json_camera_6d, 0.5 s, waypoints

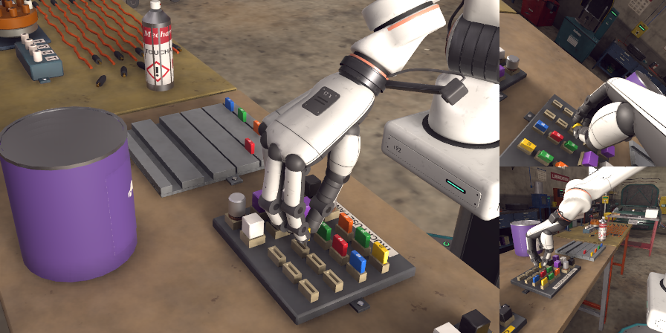R 73 74 809, -7 87 48, -84 21 -50, 1, tips 21 55 176, 33 78 178, 9 77 178, -14 60 80, -31 59 72. Base. Camera 532, 2 -85 -52
{"arm": {"position": [0.073, 0.074, 0.809], "rotation": [0.534, 0.443, -0.720, -0.842, 0.206, -0.498], "gripper": 0.001, "thumb": [0.021, 0.055, 0.176], "index": [0.033, 0.078, 0.178], "middle": [0.009, 0.077, 0.178], "ring": [-0.014, 0.060, 0.080], "little": [-0.031, 0.059, 0.072]}, "base": [0.000, 0.000, 0.000]}

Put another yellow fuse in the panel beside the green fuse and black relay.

{"arm": {"position": [0.072, 0.075, 0.811], "rotation": [0.541, 0.441, -0.716, -0.838, 0.210, -0.504], "gripper": 0.000, "thumb": [0.024, 0.081, 0.166], "index": [0.031, 0.064, 0.172], "middle": [0.008, 0.065, 0.172], "ring": [-0.014, 0.061, 0.080], "little": [-0.030, 0.059, 0.072]}, "base": [0.000, 0.000, 0.000]}
